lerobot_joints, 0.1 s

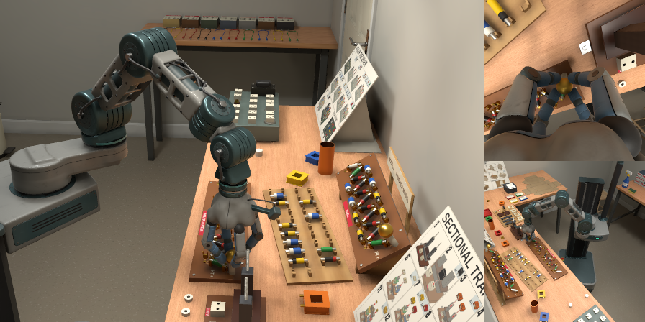R joints 20 72 39 89 0 52 120, 201 -497 63, 0 0 -100, -84 54 0, 26, tips 0 -22 156, 22 0 157, 0 23 157, -22 0 157. Torso joints 581. Base. Camera -587 -1161 794, 70 57 -44, 64 -77 1
{"j1.pos": 19.7, "j2.pos": 72.3, "j3.pos": 39.3, "j4.pos": 88.7, "j5.pos": 0.1, "j6.pos": 52.1, "j7.pos": 120.5, "grip.pos": 16, "thumb_x.pos": 0.0, "thumb_y.pos": -22.3, "thumb_z.pos": 156.1, "index_x.pos": 22.4, "index_y.pos": 0.0, "index_z.pos": 156.9, "middle_x.pos": 0.0, "middle_y.pos": 22.5, "middle_z.pos": 157.2, "ring_x.pos": -22.3, "ring_y.pos": 0.0, "ring_z.pos": 156.7, "t1.pos": 580.7, "forward.pos": 0.0, "left.pos": 0.0, "turn_left.pos": 0.0}

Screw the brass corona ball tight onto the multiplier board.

{"j1.pos": 17.8, "j2.pos": 74.4, "j3.pos": 40.0, "j4.pos": 87.0, "j5.pos": 0.0, "j6.pos": 53.2, "j7.pos": 150.3, "grip.pos": 7, "thumb_x.pos": 0.0, "thumb_y.pos": -10.0, "thumb_z.pos": 150.0, "index_x.pos": 0.6, "index_y.pos": 0.0, "index_z.pos": 145.5, "middle_x.pos": 0.0, "middle_y.pos": -0.8, "middle_z.pos": 145.7, "ring_x.pos": -1.7, "ring_y.pos": 0.0, "ring_z.pos": 145.1, "t1.pos": 579.6, "forward.pos": 0.0, "left.pos": 0.0, "turn_left.pos": 0.0}
